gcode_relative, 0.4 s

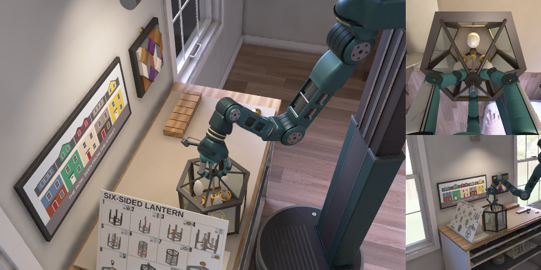R 496 122 1077, -1 0 -100, -78 -62 0, 25, tips 0 -21 152, 18 10 152, -18 10 152. Base. Camera 580 963 2116, -4 -70 -71, -100 9 -3

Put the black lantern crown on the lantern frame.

G91 G1 X0.0 Y0.0 Z0.0 A0.0 B0.0 C0.0 S31.5
M100 (thumb) -0.5 -17.7 6.8
M100 (index) 20.8 16.6 11.2
M100 (middle) -18.6 9.4 8.0
